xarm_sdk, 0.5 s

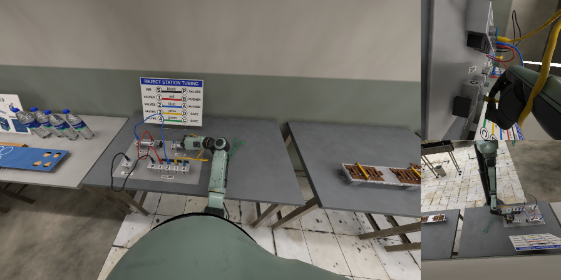R 717 -33 78, 88 18 -45, -13 98 14, 0, tips 19 42 130, 25 65 133, 8 55 75, -13 52 67. Base. Head -15 48. Camera 108 -21 736, 65 -17 -74, -26 -97 0
arm.set_servo_cartesian([716.5, -33.0, 78.4, 162.6, 62.2, 172.3])
arm.set_gripper_position(0)
arm.move_thumb(18.8, 41.7, 129.8)
arm.move_index(24.6, 64.7, 132.7)
arm.move_middle(8.1, 54.6, 75.0)
arm.move_ring(-13.4, 51.7, 66.9)
base.move(0.0, 0.0, 0.0)
head.move(-14.8, 47.9)

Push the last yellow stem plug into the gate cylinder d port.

arm.set_servo_cartesian([714.6, -31.6, 78.7, 162.4, 62.3, 172.2])
arm.set_gripper_position(2)
arm.move_thumb(18.9, 40.5, 129.8)
arm.move_index(24.1, 65.2, 132.8)
arm.move_middle(8.1, 54.6, 74.6)
arm.move_ring(-13.5, 51.6, 66.9)
